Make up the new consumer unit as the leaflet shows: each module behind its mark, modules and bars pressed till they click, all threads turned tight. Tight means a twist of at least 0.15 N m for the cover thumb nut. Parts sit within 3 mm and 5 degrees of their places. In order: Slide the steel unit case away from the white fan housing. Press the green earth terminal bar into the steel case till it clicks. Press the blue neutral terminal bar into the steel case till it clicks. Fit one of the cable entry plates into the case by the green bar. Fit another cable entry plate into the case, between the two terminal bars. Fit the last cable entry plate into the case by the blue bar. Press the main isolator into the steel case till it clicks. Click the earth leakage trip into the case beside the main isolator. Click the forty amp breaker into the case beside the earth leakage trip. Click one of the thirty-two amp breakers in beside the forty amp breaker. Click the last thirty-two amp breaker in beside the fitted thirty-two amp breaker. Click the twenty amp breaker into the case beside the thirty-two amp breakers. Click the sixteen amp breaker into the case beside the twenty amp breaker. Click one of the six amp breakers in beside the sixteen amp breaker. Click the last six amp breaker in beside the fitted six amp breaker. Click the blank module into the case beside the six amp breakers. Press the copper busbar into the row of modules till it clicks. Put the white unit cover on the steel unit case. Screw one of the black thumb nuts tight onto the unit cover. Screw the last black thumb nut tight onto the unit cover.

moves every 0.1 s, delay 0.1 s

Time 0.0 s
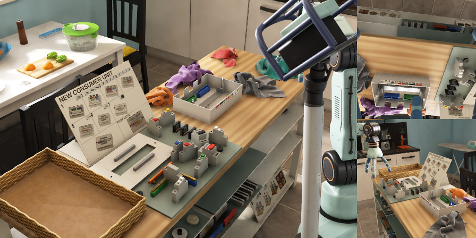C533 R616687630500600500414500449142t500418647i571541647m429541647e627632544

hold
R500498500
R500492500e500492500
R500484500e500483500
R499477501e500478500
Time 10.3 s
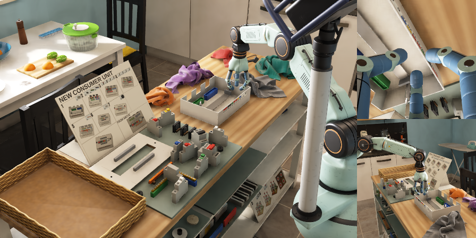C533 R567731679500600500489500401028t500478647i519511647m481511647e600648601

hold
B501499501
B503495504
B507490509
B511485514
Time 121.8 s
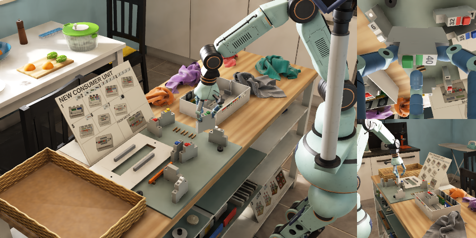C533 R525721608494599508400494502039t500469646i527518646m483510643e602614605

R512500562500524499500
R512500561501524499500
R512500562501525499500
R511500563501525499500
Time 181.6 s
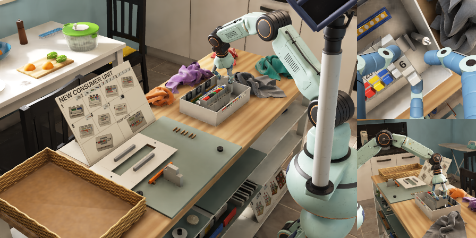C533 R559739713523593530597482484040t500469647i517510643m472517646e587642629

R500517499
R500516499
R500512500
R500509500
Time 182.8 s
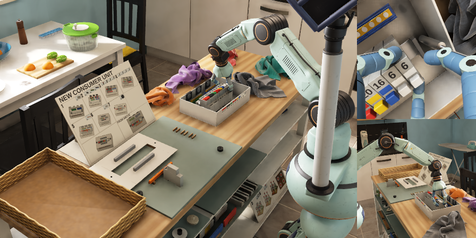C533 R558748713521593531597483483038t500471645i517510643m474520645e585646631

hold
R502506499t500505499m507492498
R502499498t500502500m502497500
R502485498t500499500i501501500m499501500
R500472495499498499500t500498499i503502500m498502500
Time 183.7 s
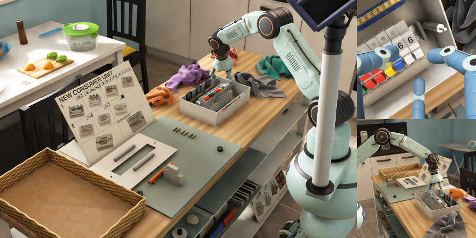C533 R554736701516595526599486492051t500465646i525514644m469522646e588633621

R478499443492491506500t500498501i506503502m499498501
R478500443491490507500m499499500
R477500442491490507500
R477501442492490507500i501501500
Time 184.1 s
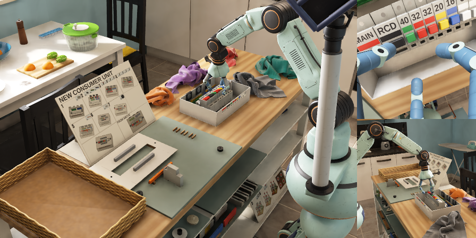C533 R544735676504598517600495508059t500462647i532518647m468519646e589625610

R477501442492490508500
R478500443492490507500
R477500442492490507500
R477500443493490507500
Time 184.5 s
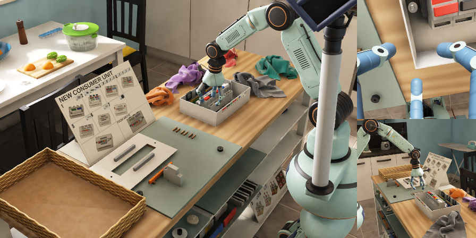C533 R533735651491599506597507523059t500462647i533519647m467519646e590619601

R477500443493489507500
R477501442493489507500
R477501442493489506500
R477500443493489506500
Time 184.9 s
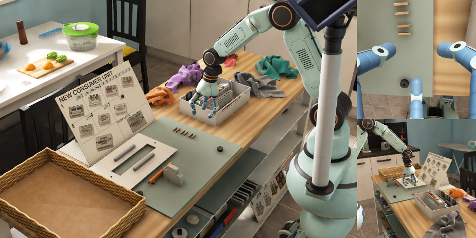C533 R524735629482598497592517536059t500462647i533519647m467519646e590617595

R476500443493489506500
R476501442493489506500
R477501443493489507500
R477501442493488507500
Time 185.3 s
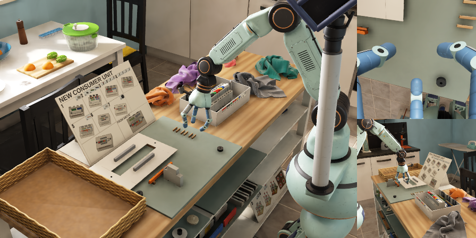C533 R512735600475595483582530549059t500462647i533519647m467519646e586617587

R477500443494488506500
R476500443494489507500
R476501443494489507500
R477502444494489507500
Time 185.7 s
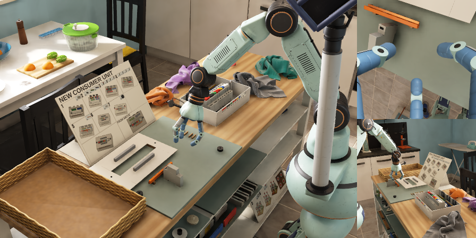C533 R501735575470591471569542560059t500462647i533519647m467519646e580619581

R479502450495490507500
R483504458495492506500
R489506473496495504500
R494508485498497503500
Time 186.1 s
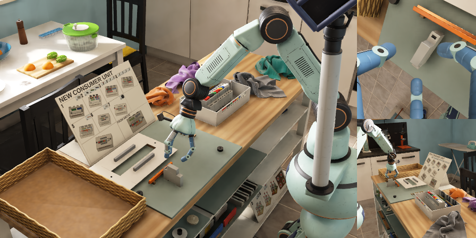C533 R493737555467586461556551565059t500462647i533519647m467519646e575622576

R497505494
hold
hold
hold
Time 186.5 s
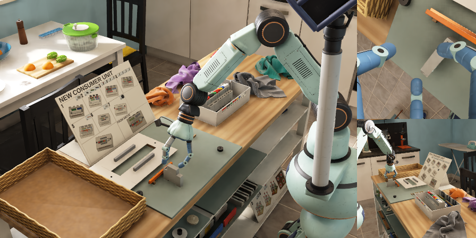C533 R492738552466585460554553566059t500462647i533519647m467519646e574623576

R500503500
R500507500
R500514500
R500519500t500505500i496497500m504498500
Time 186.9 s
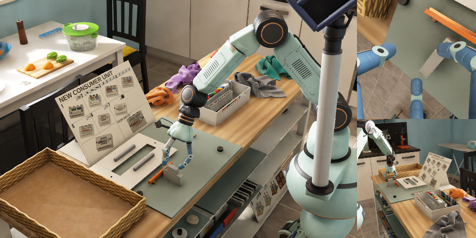C533 R492742552466585460554553566059t500462647i533519647m467519646e572625576

R500517500
R500511501t500505500i496498500m504498500
R501506501t500505500i495498500m504498500
Rt500505500i500501500m499500500
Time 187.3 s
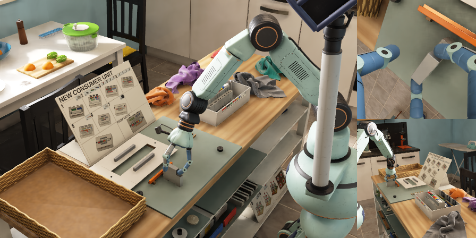C533 R492747552466585460554553566050t500468647i529516647m470517646e569627576

Rt500505500i500501500m499501500
Rt500505500
Rt500505500
Rt500505500
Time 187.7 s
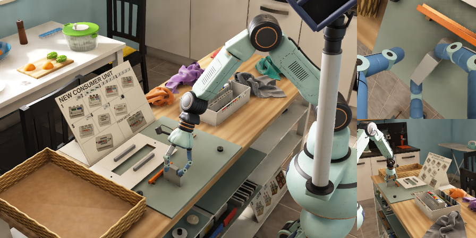C533 R492747552466585460554553566046t500475647i530517647m470517647e569627576

Rt500505500
Rt500505500
Rt500505500
Rt500505500
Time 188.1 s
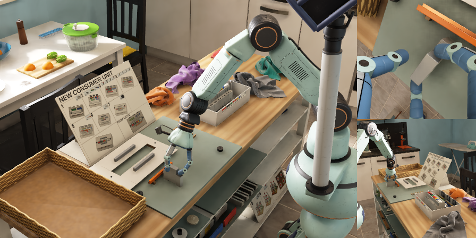C533 R492747552466585460554553566042t500482647i530517647m469517647e569627576

Rt500505500
Rt500505500
Rt500505500
Rt500505500
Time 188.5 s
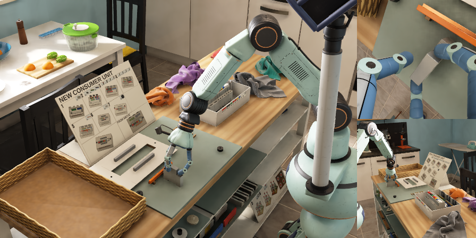C533 R492747552466585460554553566038t500488647i530517647m469517647e569627576

Rt500505500
Rt500505500
Ri499500500
Rt500502498i494497498m505497499
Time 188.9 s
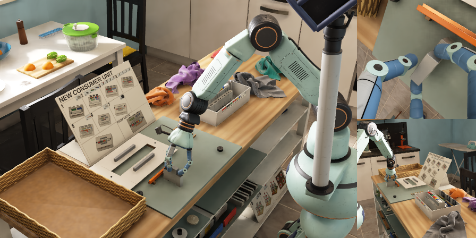C533 R492747552466585460554553566034t500494647i530517647m469517647e569627576

Rt500504497i490495497m509495498
Rt500506496i488493496m512493496
Rt500505497
Rm511496497
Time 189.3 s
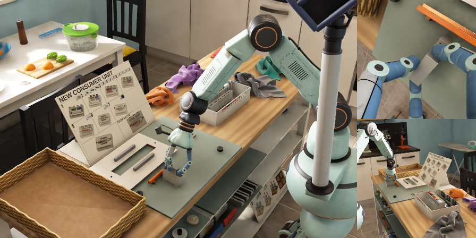C533 R492747552466585460554553566028t500497644i527514646m471515646e569627576

Rt500503498i489496497
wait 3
Rm511496497
hold
hold
Ri488497497
hold
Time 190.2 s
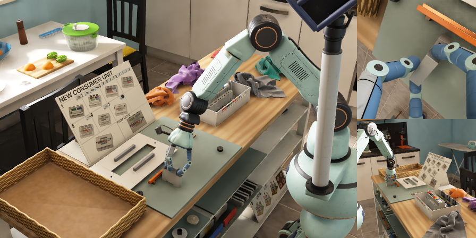C533 R492747552466585460554553566028t500497644i527514646m471515646e569627576

Ri488497496
R500496500m512497497
R500490500t500502499
R500480500500499500500
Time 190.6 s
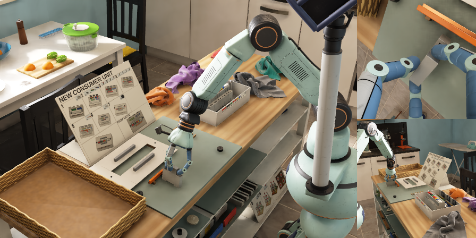C533 R492746552466585460554553566028t500497644i527514646m471515646e570626576

R500469501
R503461507502496501500
R507457515505493503500
R511461527510487505500
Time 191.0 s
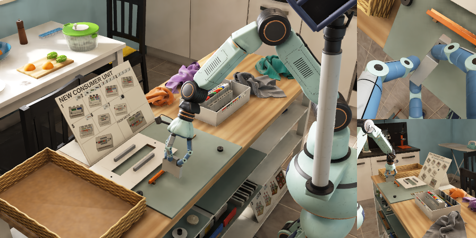C533 R493731555467585460550552569028t500496644i527514646m471515646e580619576

R516471538514480506500
R519482548517476507500i488497496
R522492554519472508500
R523498556520470507500
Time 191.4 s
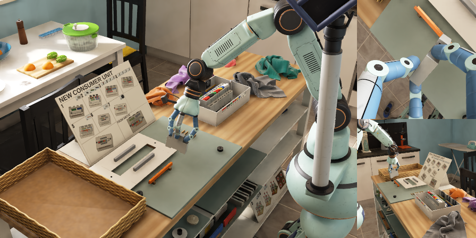C533 R500720573468590470520538590028t500496644i527514646m471515646e591613580

R524500557521470505500
R524500557521469504500
R523501556520469503500
R523501557519469501500m513497496
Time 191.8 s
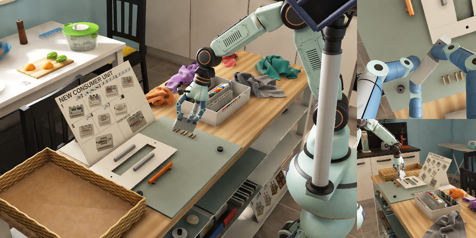C533 R511720598471594484473508596028t500496644i527514646m471515646e597611584

R523501557518469499500t500502499
R523501557518469498500
R524501557517469496500
R524501557516469494500
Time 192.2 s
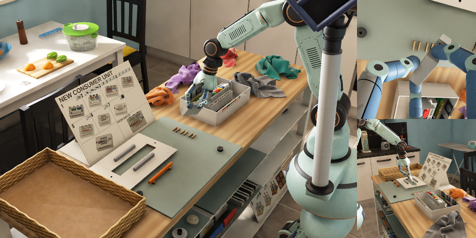C533 R522720623477597497433486573028t500496644i527514646m471515646e599611589

R523502558515469493500
R522501558513470491500
R523501558512470489500t500501499
R523502557511471488500
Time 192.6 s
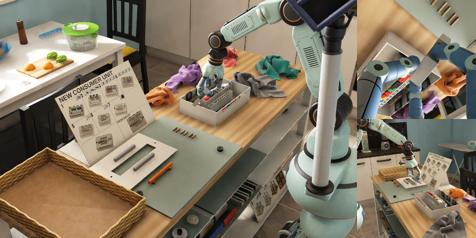C533 R533720649487599508406485531028t500496644i527514646m471515646e597614596

R523502557510471487500
R523501558509471486500
R523501558507471485500t500502500i487498496
R522501557506472484500
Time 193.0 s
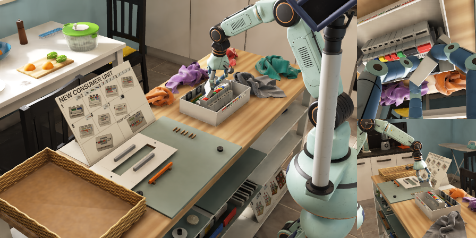C533 R542720671499598517400500492028t500496644i527514646m471515646e595618604

R522502557505472483500
R522502557503473483500
R522503557502473482500
R520505552502475483500
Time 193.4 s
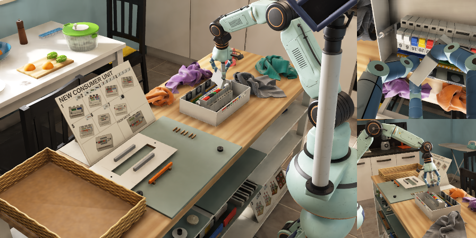C533 R554720700515595526419527448028t500496645i527514646m471515646e591629619

R517508545501479485500
R512510531501485489500
R506511516501492494500
R502508506
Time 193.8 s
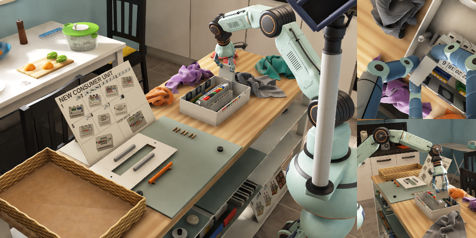C533 R562723716526591532442541430028t500496645i527514646m471515646e589638627

hold
hold
hold
R499504499
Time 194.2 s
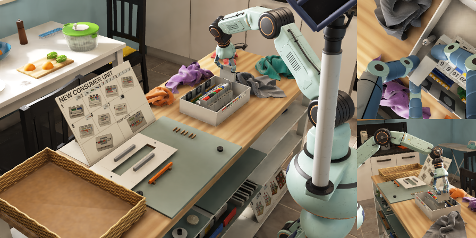C533 R562724717526591533444542429028t500496645i527514646m471515646e589638628

R499509499500499500500m513498496
R500516499
R500521498t500501499
R499525498
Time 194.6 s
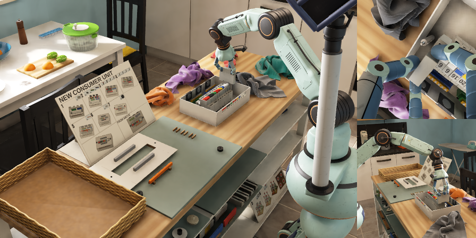C533 R562729717526591533444542428028t500496645i527514646m471515646e588640629

R499526499
R499524499
R500520499
R500518500
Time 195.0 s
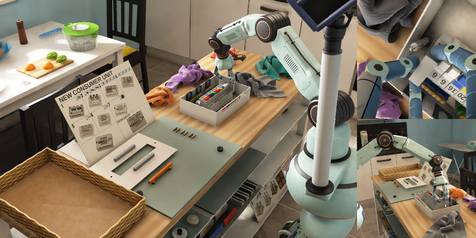C533 R561740716526591533444542428029t500496644i527514646m471515646e587644631

R500516500
R500513500
R500510499
R501509499m512498497
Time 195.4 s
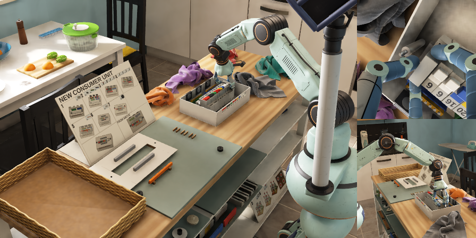C533 R561746716526591533444542429028t500496645i527513646m471514645e586646632

R501511499
R501512500499500500500
R501513500m513501498
R502513500t500506497i491499499m511499498
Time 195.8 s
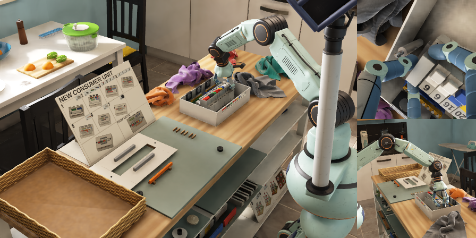C533 R561748716525591533444542428028t500494645i526510644m471511644e585647632

R501512500
hold
hold
R502506501t500505497i493500499m507500499
R502499501t500502499i497500500m503500500
